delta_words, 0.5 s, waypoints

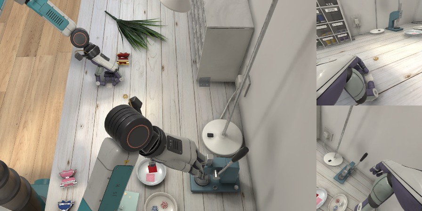R 63 747 331, 0 100 0, 100 0 1, 93, tips 15 -10 122, 21 103 119, 4 105 123, -13 105 119, -28 101 98. L -168 1094 810, -1 88 -48, -100 0 1, 10, tips 17 -27 104, 18 -68 104, 6 -36 87, -9 -31 78, -18 -32 71. Camera 1091, 2 83 55, 100 -3 0

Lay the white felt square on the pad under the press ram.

R right 1 away 1 L left 1 down 2 tipaway 0 close 7t500496500i500504500m500500500r500500500l500500500
